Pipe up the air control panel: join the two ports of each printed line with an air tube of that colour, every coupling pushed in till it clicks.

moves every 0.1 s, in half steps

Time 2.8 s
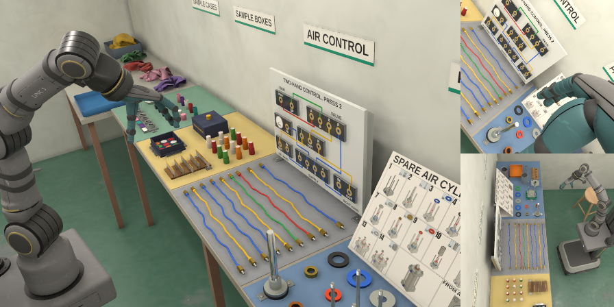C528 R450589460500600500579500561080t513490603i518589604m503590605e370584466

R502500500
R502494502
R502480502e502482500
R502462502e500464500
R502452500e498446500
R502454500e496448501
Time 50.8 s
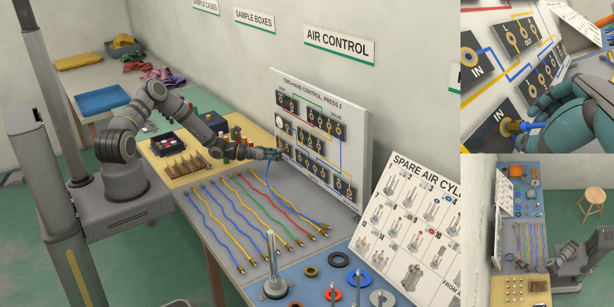C528 R517695615588523542544496410022t513522604i517557605m503557605e416627614

R497504496522496477500
hold
hold
R500498498502500500500
hold
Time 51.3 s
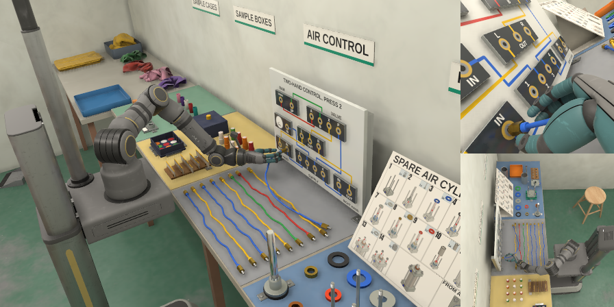C528 R517695615589510546546500411022t513522604i517557605m503557605e415632614

hold
R502500498
R502502498t500504500i500496500m500496500
R502504498498502502500
R500504498i500496500m500496500
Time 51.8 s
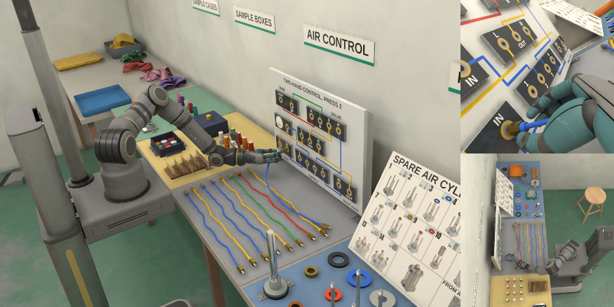C528 R517695615589510545545500411016t513525604i517554605m503554605e415631614

Rt500503500i500496500m500495500
Rt500503500i500496500
Ri500496500m500495500
Rt500503500i500496500m500495500
Rt500503500i500496500m500495500
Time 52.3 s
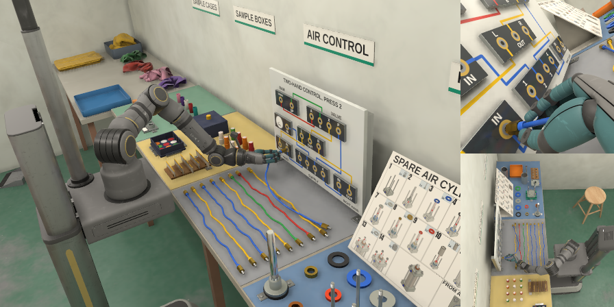C528 R516695615589511545545500411007t513528604i517549605m503547605e415631614

Rt500503500i500495500m500495500
R502498500t500503500i500494500m500495500
R504496501t500503500i500494499m500495500
R509494504t500503501i500493499m500495500
R514492507t500504500i500493498m500496500
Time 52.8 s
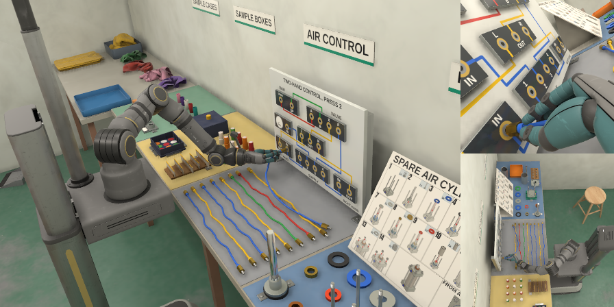C528 R517695615589511545545500411000t513531604i518545606m503541605e416631614

R518492508t500505500i500497499
R520494508t501504499i499495498m500498499
R522498510t502508497i499492497m501496498
R523498512t502512496i499488496m501494497
R523500513t502512495
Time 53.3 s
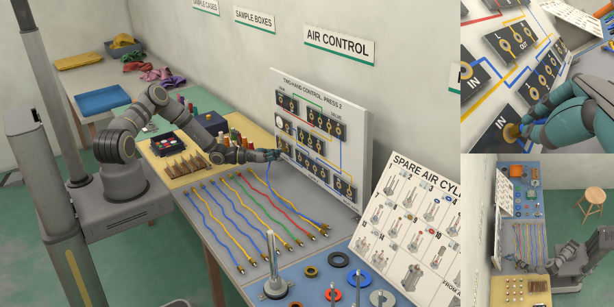C528 R518694615589511544544500410000t512534604i519544606m504538605e416631614

Rt502512496
R521500512
Ri498491496
hold
R520500508
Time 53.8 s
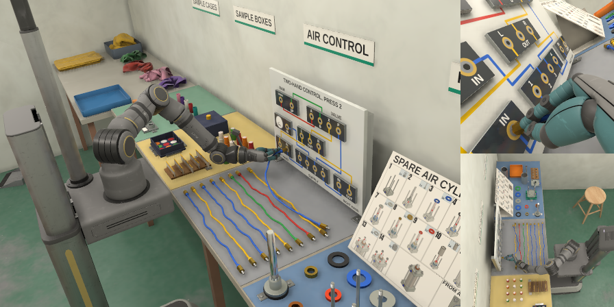C528 R518694617589511545545500411000t512537603i519538604m504537604e417631614

Rt502506499i498496499m500498499
Rt502506498
Rt502507497i498496498m500498499
Rt503509497i499495498
R510500498t503510497i499494498
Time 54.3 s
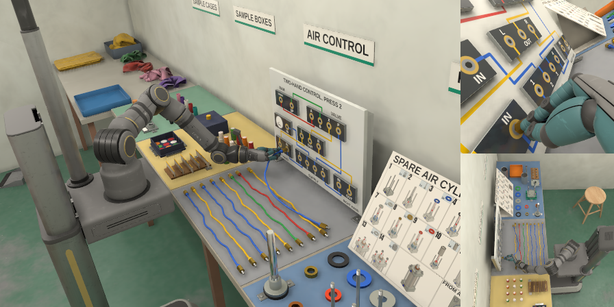C528 R519694617589511545545500411000t511537603i518537604m503536604e417631614

R510502498m501498499
R510502498t503506498i499497499m501499500
R512502499t502505499i499498499
R516500501
R519500502
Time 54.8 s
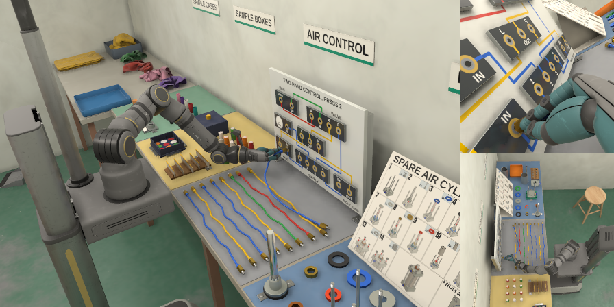C528 R519695617589511545545500411000t511537604i518537604m503537605e417631614

Rt502505498i499497499
hold
hold
hold
Rt502506498
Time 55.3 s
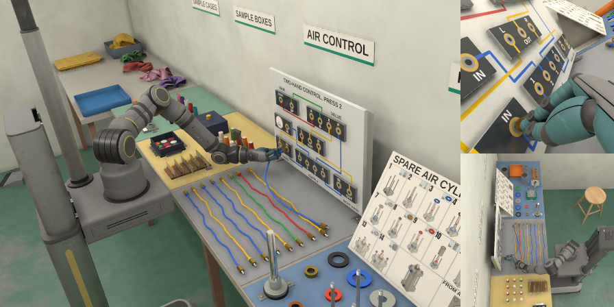C528 R519695617589511545545500411000t511537604i518537604m504536605e418632614

Rt502507498i499497499m500499499
R516498497t502508498
R515498495t503510497i499496498m500498499
R516498490t503510496i499495498
R516500490t503511495m501497498
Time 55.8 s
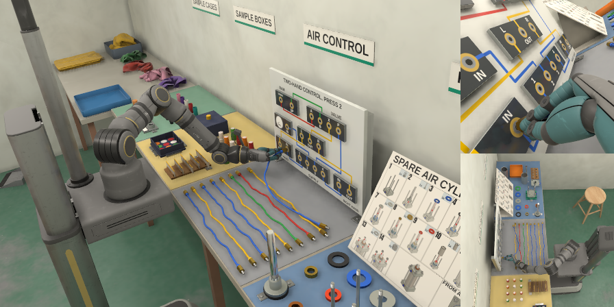C528 R520695617589511545545500411000t511537604i518536603m503536605e418632614

R516498490
R517498494t503511496
R517498494
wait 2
R516498497
R514498497
hold
R516498499
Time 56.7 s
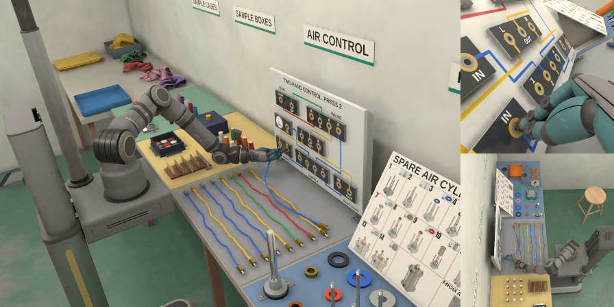C528 R520695617589511545545500411000t512537604i519536603m504537604e418632614

hold
R518498500
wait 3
R516498499
hold
hold
R518496500
R521496502
R523496503
hold
hold
